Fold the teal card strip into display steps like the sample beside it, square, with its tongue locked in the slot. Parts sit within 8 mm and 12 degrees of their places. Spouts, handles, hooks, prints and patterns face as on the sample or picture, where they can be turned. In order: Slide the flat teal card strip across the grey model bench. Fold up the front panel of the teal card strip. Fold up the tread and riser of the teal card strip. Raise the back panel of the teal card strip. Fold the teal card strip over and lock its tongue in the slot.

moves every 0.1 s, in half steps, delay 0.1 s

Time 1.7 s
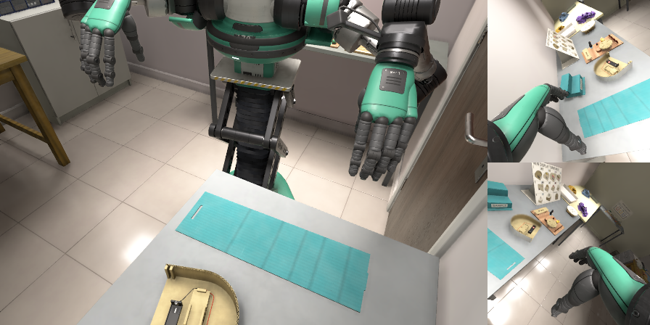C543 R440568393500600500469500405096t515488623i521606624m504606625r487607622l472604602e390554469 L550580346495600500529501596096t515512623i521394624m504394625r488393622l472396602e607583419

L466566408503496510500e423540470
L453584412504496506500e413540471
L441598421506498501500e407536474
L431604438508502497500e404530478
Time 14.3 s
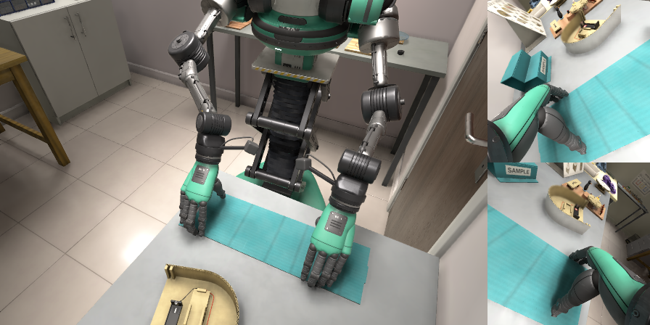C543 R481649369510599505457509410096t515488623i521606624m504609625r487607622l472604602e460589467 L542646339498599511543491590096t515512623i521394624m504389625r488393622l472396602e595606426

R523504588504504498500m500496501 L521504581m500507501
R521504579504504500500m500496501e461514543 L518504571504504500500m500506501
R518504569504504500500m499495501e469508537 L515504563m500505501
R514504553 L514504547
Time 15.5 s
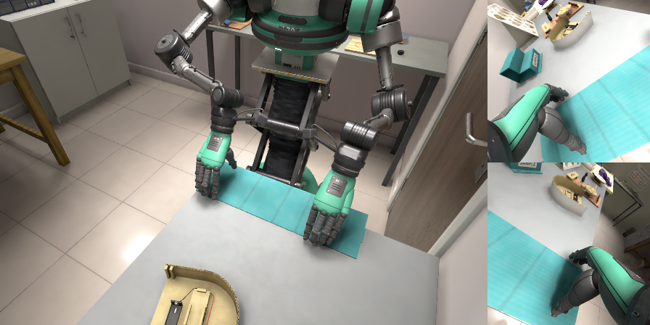C543 R487646392511599506453510412096t515488623i521606624m504603626r487607622l472604602e445595482 L546643360499599512547490588096t515512623i521394624m504397626r488393622l472396602e610616440

Rm500503499
hold
Lm500499500
Rt501506502m500510499r499509497l498504497
Rt502512502i501496501m500514496r499513495l497505497
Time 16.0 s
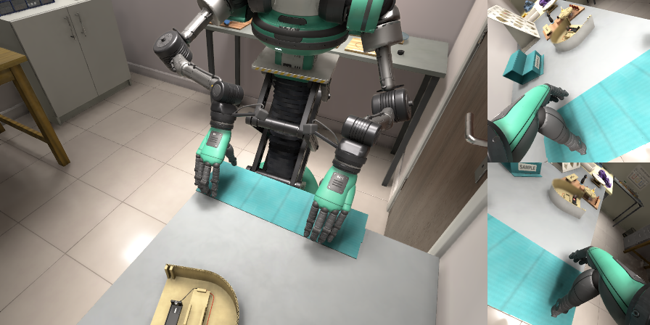C543 R487644392511599506453510412096t515488623i521606624m504606625r487607622l472604602e445594482 L546641360499599512547490588096t515512623i521394624m504394625r488393622l472396602e609615438

Rt504524504i501486504m500514496r499512495
Rt504533503i503485504m500513495l498504497
Rt503531500i502485503m500509497l499504497
Rt503531496i501485501m500507497
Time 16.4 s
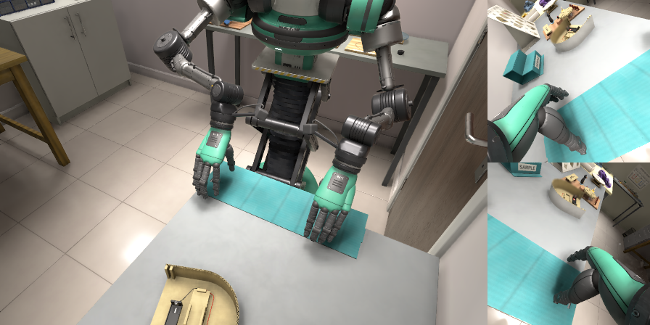C543 R487644392511599506453510412082t518511627i523594628m504623621r486620616l469609599e445593482 L546641360499599512547490588096t515512623i521394624m504393625r488393622l472396602e609615438

Ri499485501m500506498
Rt502513497i499485500
Ri499485499m500504499
Ri499485498m500503499
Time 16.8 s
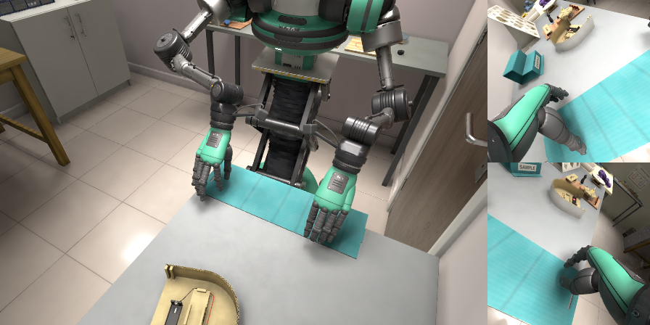C543 R487644392511599506453510412047t522541624i523575629m504632618r486621616l469611598e445594482 L546641360499599512547490588096t515512623i521394624m504393625r488393622l472396602e609615438

Ri498486497
Ri499488497
Ri499492497
Ri500494498 L502498502498500500500t500497501i500502501m500503500r500503500l500502501
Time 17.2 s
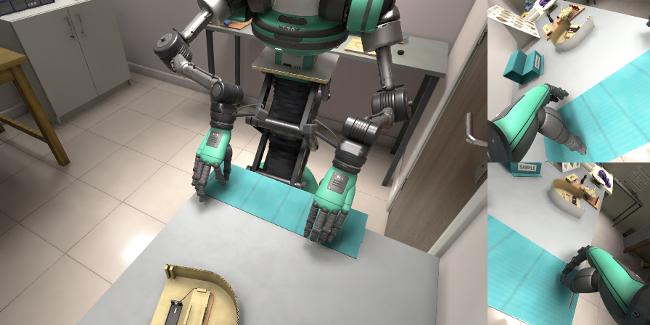C543 R487644392511599506453510412037t522544623i521557626m504634617r486621616l469611598e445594482 L546641360499599512547490588096t515512623i521394624m504393625r488393622l472396602e609615438

R508498495500494500500i499495498 L508492501490500501500t500492501i500508501m500509500r500508500l500506503
R517496491500488500500i499494497 L518488499480498504500t500489501i500511501m500512500r500512500l500508504
R525496488500482500500 L528486498470498506500t500488500i500513500m500512500r500512500
R531496485500476500500 L538484501467498509500t500488500i500511500m500512500r500512500l500505502
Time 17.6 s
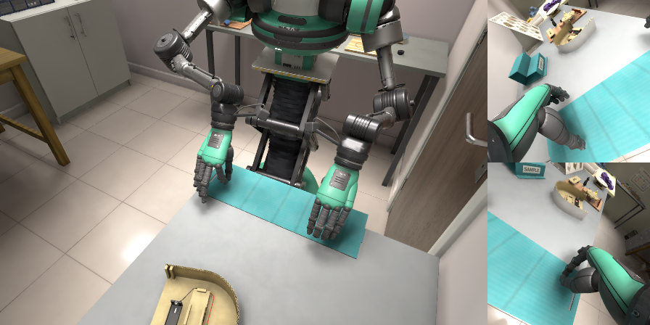C543 R488643391510599507457510410037t522542624i521554625m504635617r486621616l469611598e446593481 L548640360498600505547497588087t515504624i521403626m504402625r488401622l472401605e612616441

R537496483498472500500i500494497 L548482504467498511500t500488500i500512500m500512500r500512500l501507503
R537498483498470500500 L559484509469500513500t500486500i500512500m500512500r500512500l501512503
R541500483500466500500i500494497e512490481 L572486516471500514500t500488500i500511500m500512500r500512500l500515502
R545500484498464500500e512488479 L580486523473500516500t500489500i500510500m500511500r500511500l500513500
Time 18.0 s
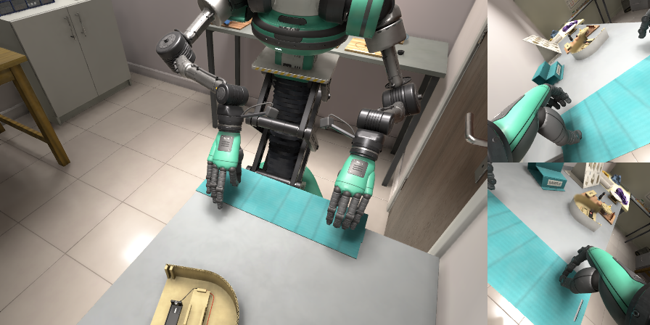C543 R496643387509599508476510404037t522542624i521553624m504635617r486621616l469611598e449593478 L558636360490598481545522587056t515489624i521418626m504417625r488417622l473411609e625618453

R547500484498462500500 L577488528475500514500t500498500i500505500m500505500r500505500l500509499
R545500486498462502500 L569492528477500512500t500498500i500504500m500504500r500503500l500504500
R547500486498462500500 L552496528477500512500t500498500l500502500
R545500486498462500500 L541502529477500514500t500494499i500504499
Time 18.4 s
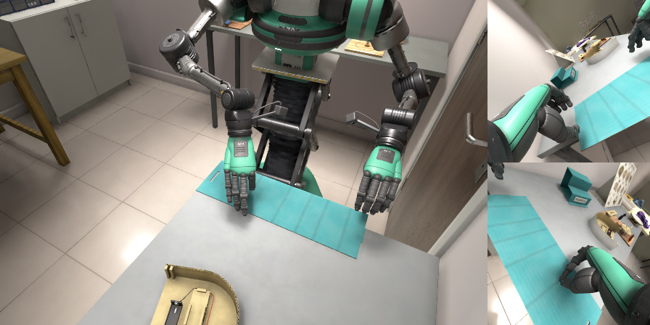C543 R505643384506599510503510401037t522542624i521553624m504635617r486621616l469611598e452591473 L573633364481591462542543580039t515481624i521427626m504427625r488426622l473425609e638615472

R545500486498462500500 L531508530477500514500t500499500i500501500r500501500
R545500488498464500500 L527512530475500512500t500499500i500499500
R547502488498464500500 L523518530475500512500
R545502488498462502500 L522524528475500514500
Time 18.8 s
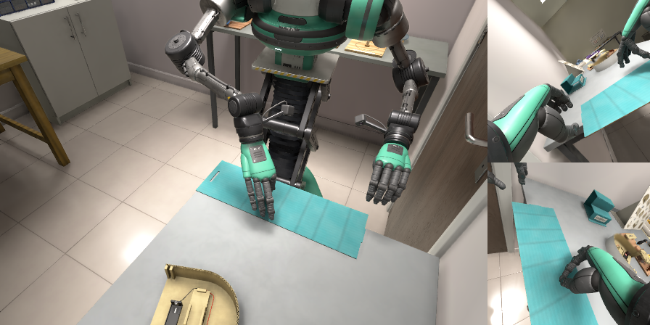C543 R514644381503599510528509404037t522542624i521553624m504635617r486621616l469611598e458590468 L579633369473582449538558572034t515478624i521430625m504429625r488428622l473426609e642612487

R545502488498462502500 L520528526473500516500
R545502488498462500500 L520532524471500516500
R545502488498462500500 L516536523471500514500
R545502490498464500500 L511538517469500517500
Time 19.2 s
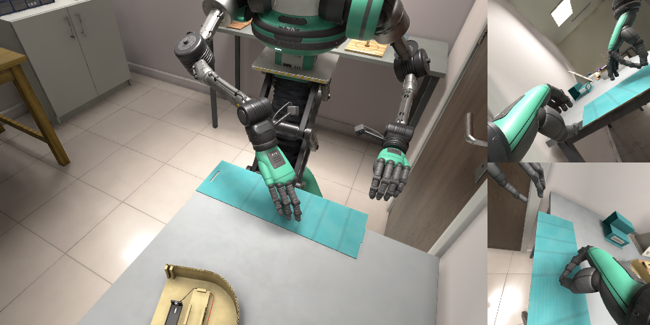C543 R525644379499599510556509418037t522542624i521553624m504635617r486621616l469611598e466589464 L584639375465564432529577557034t515478624i521428625m504429625r488428622l473426609e645608495

R543502490498466500500e542482476 L505542512467500519500
R539504491498468500500e540474477 L502546506467502519500
R531504491498472502500e539476483 L500552500467502517500
R526504494498478502500e533480485 L500554498465500517500
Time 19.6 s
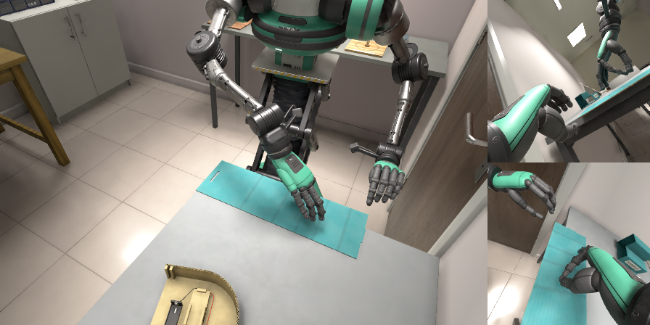C543 R534645377497600509576508435037t522542624i521553624m504635617r486621616l469611598e476585459 L586647378458542419519591537034t515478624i521428625m504429625r488428622l473426609e643611492

R518504497498486500500e523486490 L498556498467500519500
R510506499500492500500e516492495 L496556496469500517500
R504508500500496500500e510494497 L491548491473496514500
R500516500e508500499 L489540483477490512500
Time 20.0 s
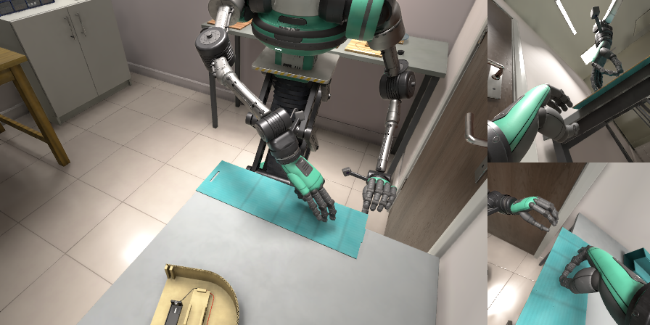C543 R538646376495600507583508445037t522542624i521553624m504635617r486621616l469611598e482582456 L586658377455515412507599514034t515478624i521428625m504429625r488428622l473426609e630621480

R498520498e508504501 L481526469483486507500
R500524500 L475516460490486503500
R500520500 L474508456496490500500
R500514502t499504498 L481502461500496500500
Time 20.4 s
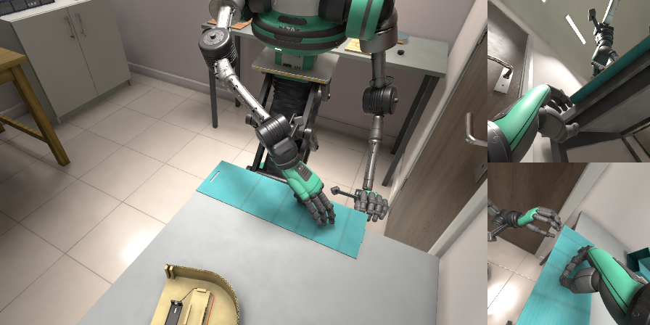C543 R538650376495600507583508445037t522541624i521553624m504635617r486621616l469611598e484583456 L582664371462500408500600500034t515478624i521428625m504429625r488428622l473426609e613627467

R500516500t498504498 L490502475
R500516500t497504498
Rt496507497
Rt496510496
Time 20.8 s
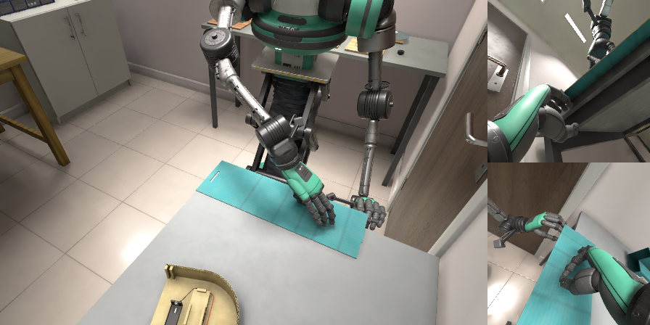C543 R539650376495600507583508445038t522541623i521552623m504635617r486621616l469611598e484583456 L579664365463500407500600499034t515478624i521428625m504429625r488428622l473426609e608627461

Rt496514494
Rt496517493
Rt499511496 L502502496
Rt501505499 L502504496
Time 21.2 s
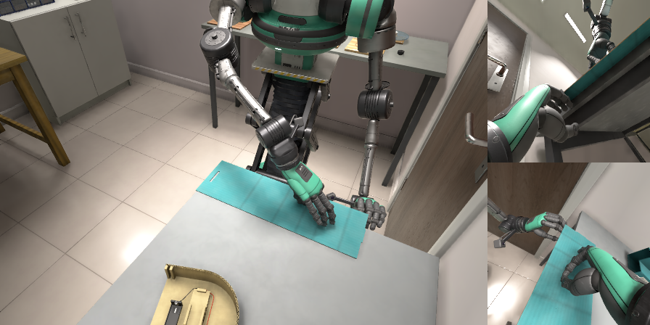C543 R539650376495600507583508445036t520542622i521552623m504635617r486621616l469611598e484583456 L579664365463500407500600500034t515478624i521428625m504429625r488428622l473426609e608627461

Rt502503500
Rt502503500
Rt501508498
Rt501513495
Rt500513495 L500496498
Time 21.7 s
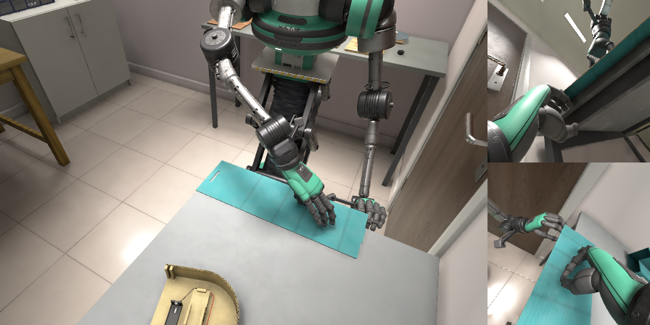C543 R539650375495600507583508445037t521542623i521553623m504635617r486621616l469611598e484583456 L579664365463500407500600500034t515478624i521428625m504429625r488428622l473426609e608627460

R498514502502500502500t499513495 L502486498
Rt501508497 L502474498
R500514500502500504500t501504499 L502464498
Rt501502499m501500500 L500462498498500500500m500499500
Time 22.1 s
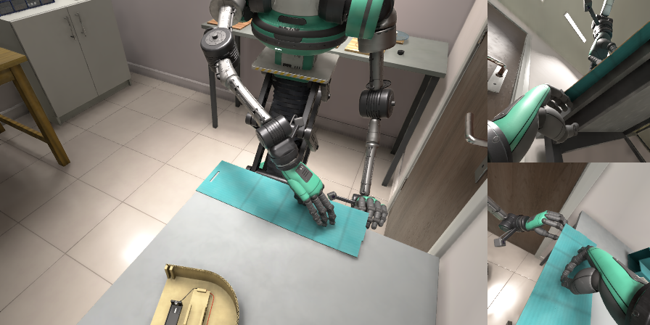C543 R539650375495600508583508445036t520543623i521553623m504635617r486621616l469611598e485583456 L579662365463500407500600500034t515478624i521428625m504429625r488428622l473426609e611627464

R498514502t501502500 L498464498496500502500
R498514502m501500501 L496468498m500498500
Rm500497503 L494474500i500494501m500498500
Rm500495504 L492478501498500500500i501492501m500499500
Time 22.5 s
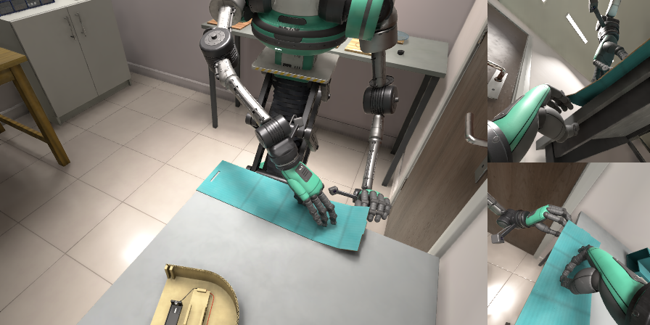C543 R539650375496600506583507445038t522542623i521553624m505637615r486621616l469611598e484583456 L579654365463499407499600499031t515478624i520435624m504429625r488428622l473426609e615627468

Rt500502499m499493505 L490482503i501490501
Rm498492506 L490484503i501489501m500501500
Rm498491506 L488488503i501488501
Rm498490506 L486490503500500500500i501489501
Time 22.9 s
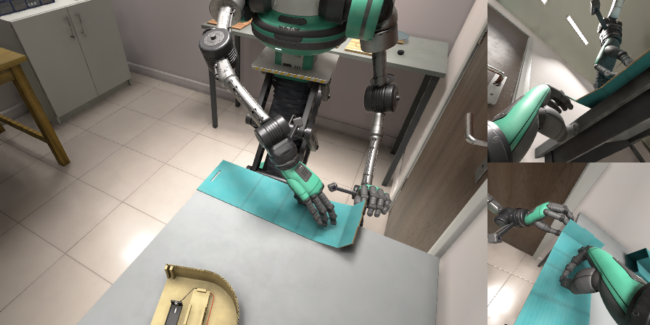C543 R539650375497600505583506445038t521541624i521553623m504636617r486621616l469611598e484583457 L578651366463497407499600498033t515478624i520432625m504428625r488428622l473426609e617627471

R498514504504500506500t501505499m498491505 L484492505i502491501
R496514504504500502500t501509496m499493503 L479492508498502500500
R495514506502500498500t500511496m500495502 L473494510498504500500
R495514506500506498500t499511496m501496501 L471498512498506500500i501498500
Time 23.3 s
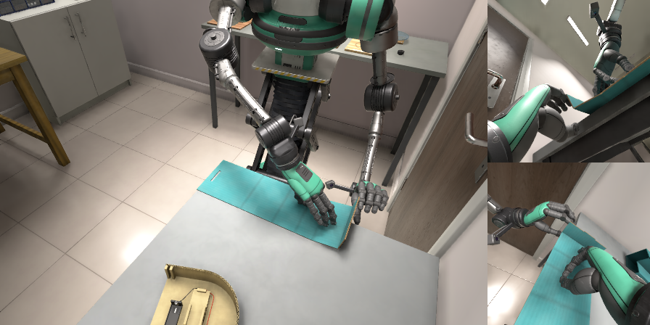C543 R539650375497600505584506445038t521541624i521552623m503635617r486621616l469611598e484583457 L575648367463496407499600497036t515478624i521424626m504428625r488428622l473426609e617627473

R496514504500514498500t499512495 L473504512500508500500
R498514504500524500500t499512495m502496502 L477506510500506500500i501501500
R498514504502532500500t499513495 L481508508500504498500i501502500
R498514502502538500500 L483510507500504498500i501503500
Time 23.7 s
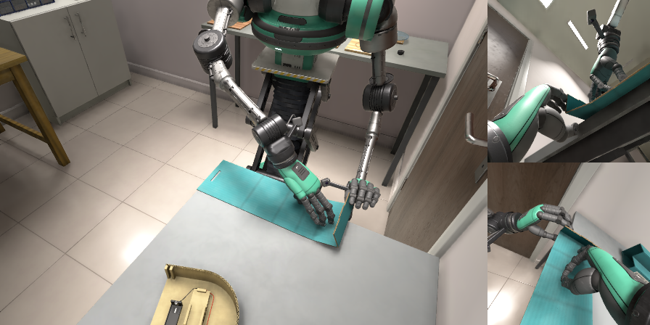C543 R538650376500600504578502438035t520543622i521554624m505633617r486621616l469611598e478585458 L570648369459495409497600496037t515478624i521423626m504428625r488428622l473426609e616627473

R498514502502540502500 L485512507500504500500i501504500
R498514502502540502500t499505498m497504499e486490499 L485512507500504500500i501505500
R498514502502540502500t499507496m498504498 L486512505500504498500i501506500
R496514502502538500500 L490514503500504498500i501506500
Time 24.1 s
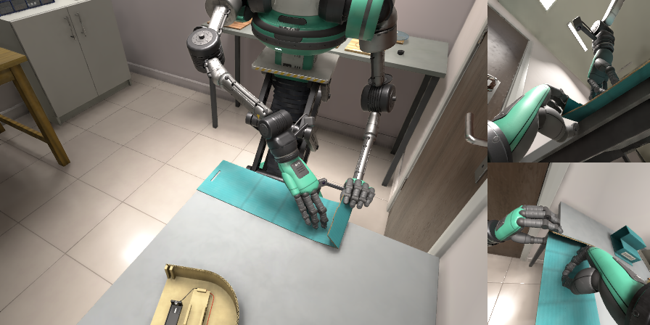C543 R538650376501600504558502419034t518544622i521554624m505632618r486621616l469611598e474583458 L568649371457494410497600495036t515478624i521424626m504428625r488428622l473426609e615627472

R496514502502536500500t500509496 L490514505500506500500
R496514502502528502500t501510496i499489496 L482518505498504498500i500505499
R496514502502516502500t500505499 L474520506496502494500
Rt500503500i499489495 L470520506497502492500
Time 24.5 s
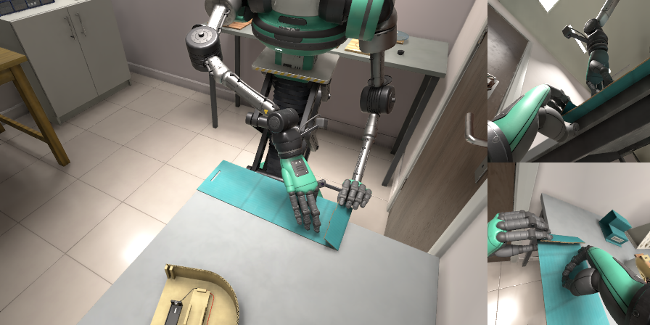C543 R539650376503600504536502407036t517543622i521553623m504635616r486621616l469611598e473583458 L566651372455493411497600493035t515478624i521428626m504428625r488428622l473426609e613628470

R494514502502502502500t500503500i499487493 L471516508497502492500
Rt501508498i499492496 L476510506
Rt501512495i499494497 L482508505i500499500
Rt501513495i499494498 L488506505i500497500
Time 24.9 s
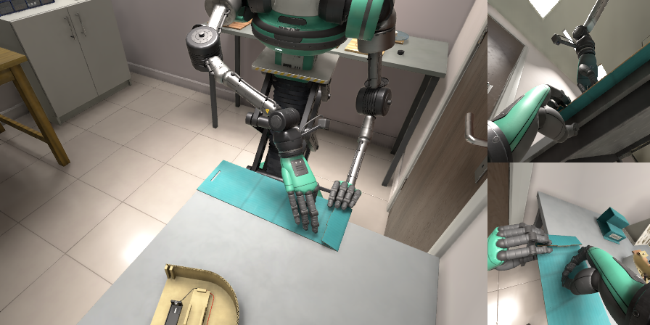C543 R538650376503600504534503406036t518543623i521553623m504635616r486621616l469611598e473583458 L560653373454492412501600491034t515478624i521431625m504426626r488428622l473426609e610628469

Rt500512495 Lm501504499
Rt500507497 Lm500505499
Rt499503499i499489495
Rt499502500i499488495
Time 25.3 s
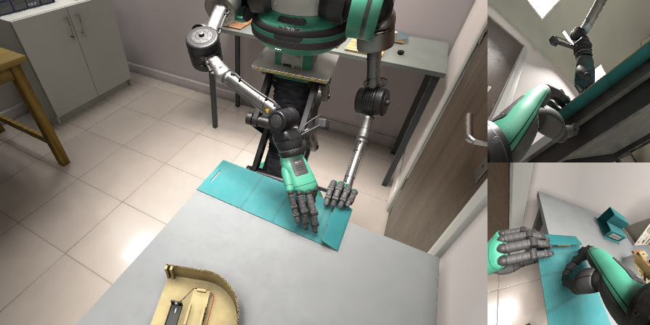C543 R538650376503600504534503406035t518544622i521553624m504635616r486621616l469611598e473583458 L558654374453493412501600491035t515478624i521428625m504428625r487426622l473426609e609629469

Ri499489496 Lt500496500i500504500m500506500r500501500l500505500
Rt500507497i500492497
Ri500494497 Lt500496500i500504500l500505500
Rt500506497 Lt500496500i500504500m500506499l500505500
Rt500505498 Li500504500m500506499l500502500
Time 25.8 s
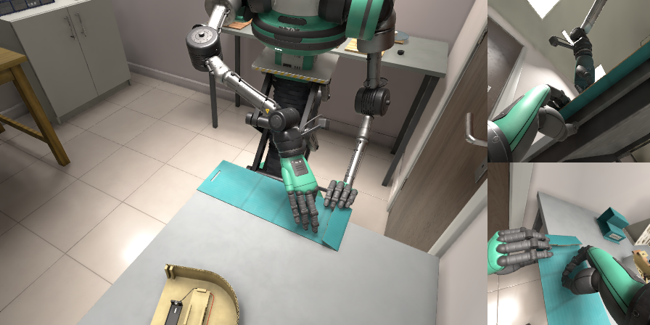C543 R538650376503600504534503406036t518544622i521553624m504635616r486621616l469611598e473583458 L558654374453493412502600491027t515474624i521432625m504432626r487425622l473430609e609629469

Rt499503500 Lt500497500i500504500l500499500
Rt499502500 Lt500496500i499500500m499505500
Rt500506498 Lm499500500
Rt500508496 Lt499497500i500499500m500499500
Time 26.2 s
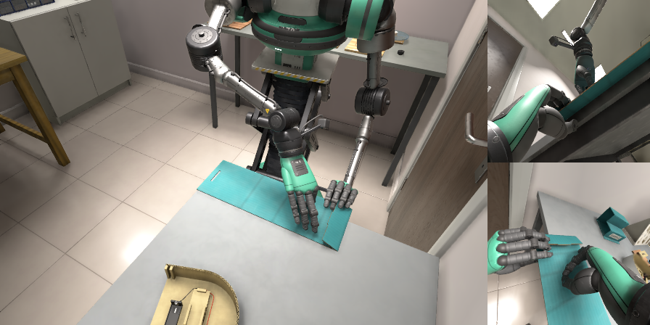C543 R538650376503600504534503406036t518544622i521554623m504635616r486621616l469611598e473583458 L558654374453492412502600491020t516471624i521435626m504436625r487425622l472431609e609629469

Lt499497500
Rt500509496 Lt500497500r501502499
R498514502t500505499i499490497 Lt500497500
Rt499503500 Lt500497500r501502499
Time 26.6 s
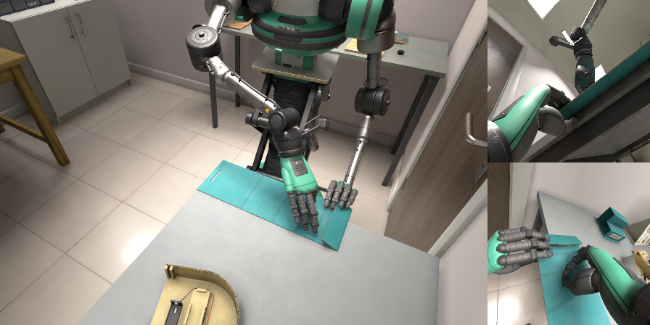C543 R538650376502600504534503406036t518544622i521554623m504635616r486621616l469611598e473583458 L558654374453493412502600491017t515466624i521434626m504435626r487424622l472430609e609629469

Rt499502500 Lt500497500r500501500
Ri500492497 Lt500497500
Rt501508497i500494497 Lt500497500
Rt500509496 Lt500497500
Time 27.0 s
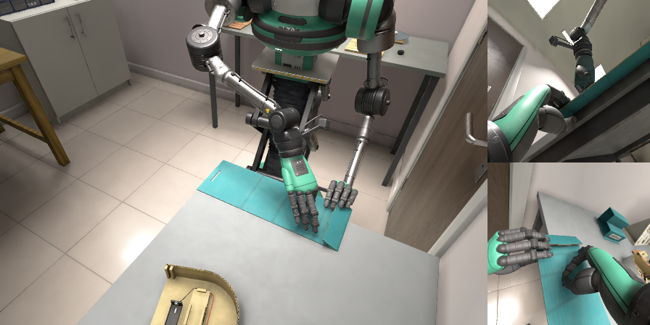C543 R539650376503600504534503406036t518543623i521553624m504635616r486621616l469611598e473583458 L558654374453493412502600491013t515463624i521434626m504435626r487423622l472430609e609629469

Lt500497500
Lt500497500
Rt500504499i499489496 Li500501500m500501499r501501499
Rt499503500i499488495 Lt501494498i500505499m500503499r501502499
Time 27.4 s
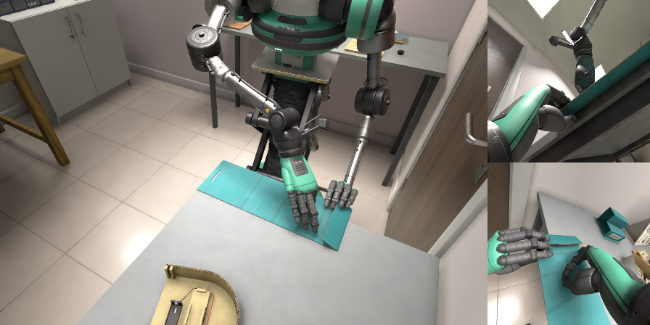C543 R538650376502600504534503406036t518544622i521553623m504635616r486621616l469611598e473583458 L558654374453493412502600491010t515459624i521434626m504435626r487423622l472430609e609629469

Rt499502500 Lt502484493i499511497m500506498r501503499l500501500
Rt500506498i499492496 Lt503474486i499516495m500509497r501504499l500502500
Rt500508496i499494497 Lt503477486i499516494m500509496r501504499
Lt503479488i499517494m500510496r501505499l500502500
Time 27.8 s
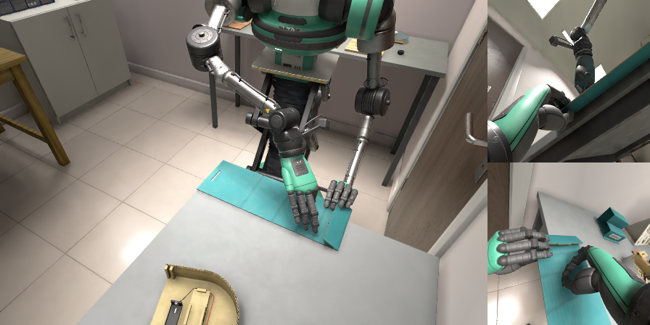C543 R539650376503600504534503406036t518543623i521553624m504635616r486621616l469611598e473583458 L558654374453493412501600491000t516450621i521437625m504437625r487423621l472430609e609629469

Rt501509496i500494498 Lt503481489
Rt501507498 Ll501502500
Rt500504500 Lm500509497l501502500
Rt500502500i500490496
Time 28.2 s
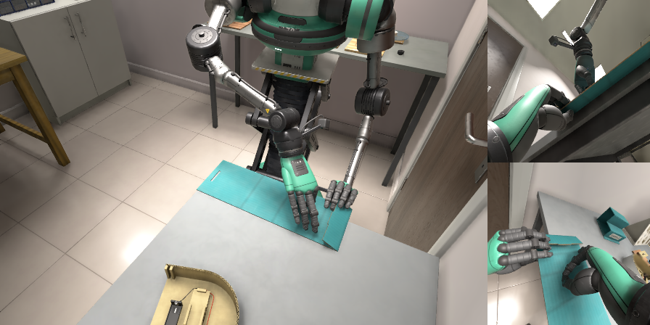C543 R538650376503600504534503406036t518544622i521553624m504635616r486621616l469611598e473583458 L558654374453492412502600491000t516449621i520437625m504438625r487424621l472432609e609629469

Rt500503499i500492496
Rt500507496i499493497
R496508502i499494498
R490494505t500509496
R481484510t500506499i499489496
R473480514500498500500t500503500i499490496
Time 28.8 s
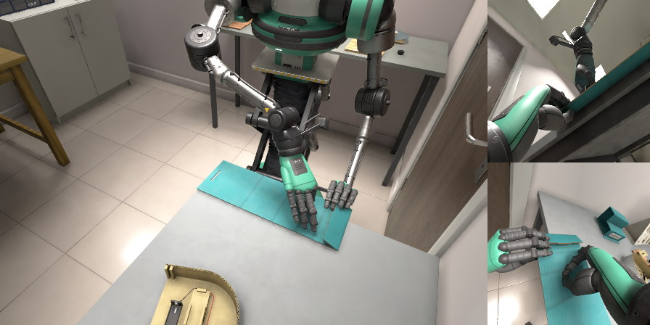C543 R537649377502600504534503406035t517544622i522554624m504635616r486621616l469611598e472582458 L558654374453492412502600491000t516449621i520437625m504438625r487425621l472432609e609629469

R458486524500494500500t500502500i499493497
R433494536502486502500i499495497e430488530 L502502500
R413500543504482502500e419486539
R408500548504480502500i499495498e418488547
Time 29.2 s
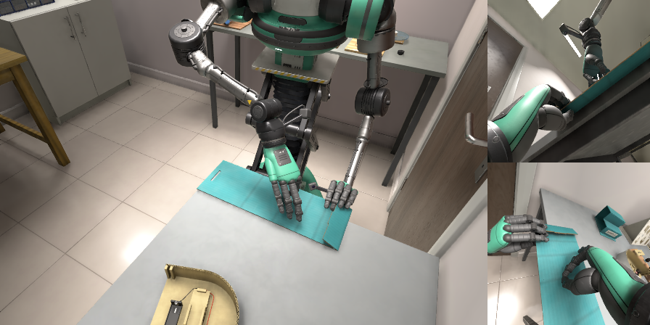C543 R526647383501600505540504408037t517542623i521552623m504635616r486621616l469611598e461581462 L558654374453492412502600491000t516450621i520437625m504438625r487425621l472432609e609628469

R408500548502478502500i500495498e422490553 L502502502
R410498548502478500500i500495498e428488556
R410500548504478500500 L502500502
R408502548504478502500
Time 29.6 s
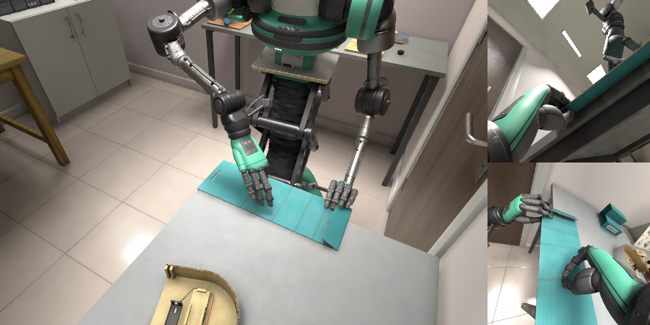C543 R506646393499600506554505416037t517542623i521552623m504635616r486621616l469611598e444578473 L558654374453493412502600491000t516450621i520437625m504438625r487425621l472432609e610628469

R411500545504480502500
R419500543502482502500 Lr500503500l500502500
R439504533502486500500
R465514517
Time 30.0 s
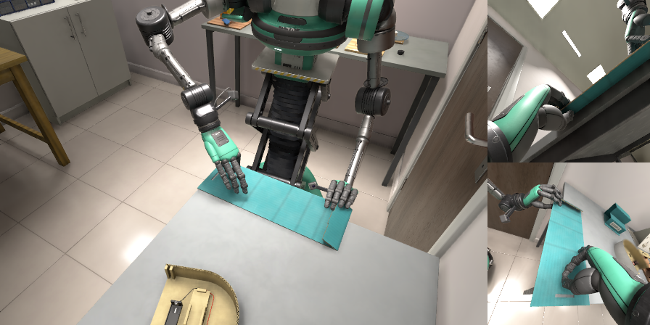C543 R488647402497600507565507425037t517542623i521552623m504635616r486621616l469611598e433577485 L559654374453493412502600491000t516450621i520438625m504438625r487425621l472432610e610628470

R484522505e498500504 L502496500500500498500
R494526502 L502488500498500494500
R498518500500500502500 L502474500493500487500t502480489i500516494r500504499l500503499
Rt501507498 L500458500488500479500
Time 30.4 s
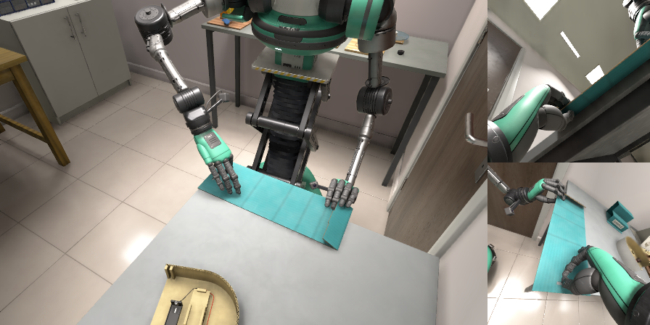C543 R485650403498600508566507426037t517542623i521552623m504635616r486621616l469611598e432577488 L559652374453493412505599490000t516450621i520438625m504439625r487425621l472433609e611628470

Rt501510496 L498448500484500473500
Rt501510496 L494442502481500469500
Rt501511496 L490440503481500467500e557480509
Rt502512495 L488438505481500467500e555478506
